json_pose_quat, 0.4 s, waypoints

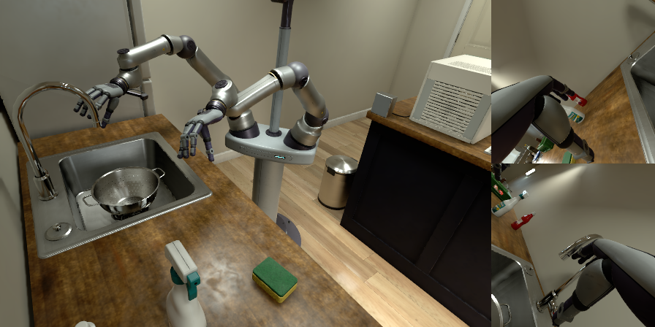R 691 -458 1111, 71 -12 -69, 69 27 67, 106, tips 16 -12 136, 28 115 137, 5 115 138, -18 116 134. L 729 -63 1086, 57 24 -79, -82 28 -51, 106, tips 17 12 135, 28 -114 137, 6 -115 138, -18 -116 134. Camera 1387 288 1547, -80 -25 -55, -32 94 5
{"right": {"position": [0.691, -0.458, 1.111], "rotation": [0.345, 0.572, 0.720, 0.189], "gripper": 0.106, "thumb": [0.016, -0.012, 0.136], "index": [0.028, 0.115, 0.137], "middle": [0.005, 0.115, 0.138], "ring": [-0.018, 0.116, 0.134]}, "left": {"position": [0.729, -0.063, 1.086], "rotation": [0.315, -0.595, 0.734, -0.090], "gripper": 0.106, "thumb": [0.017, 0.012, 0.135], "index": [0.028, -0.114, 0.137], "middle": [0.006, -0.115, 0.138], "ring": [-0.018, -0.116, 0.134]}}

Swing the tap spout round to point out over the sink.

{"right": {"position": [0.649, -0.437, 1.101], "rotation": [0.320, 0.553, 0.741, 0.209], "gripper": 0.105, "thumb": [0.017, -0.012, 0.136], "middle": [0.005, 0.116, 0.138], "ring": [-0.017, 0.116, 0.134]}, "left": {"thumb": [0.016, 0.012, 0.136], "index": [0.028, -0.115, 0.138], "middle": [0.005, -0.116, 0.138]}}
